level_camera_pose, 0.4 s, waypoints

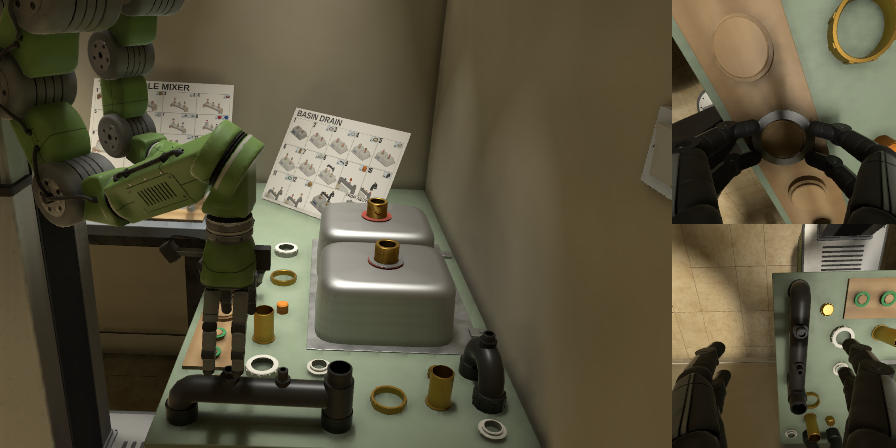R -121 460 692, 0 100 0, -2 0 100, 126, tips 18 -74 147, 18 74 147, -18 74 147, -18 -74 147. L -191 620 1104, 0 100 0, 93 0 -38, 49, tips 19 32 134, 18 -33 134, -18 -32 134, -18 32 135. Base. Camera 637, 2 38 92, 100 -5 0
R470615423500600500498500600126t500500500i500500500m500500500r500500500 L452655526500600500593500462049t500500500i500500500m500500500r500500500 B500500500

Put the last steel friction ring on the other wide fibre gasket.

L453652527500600500593500462034t500494497i500511496m500510496r500489495
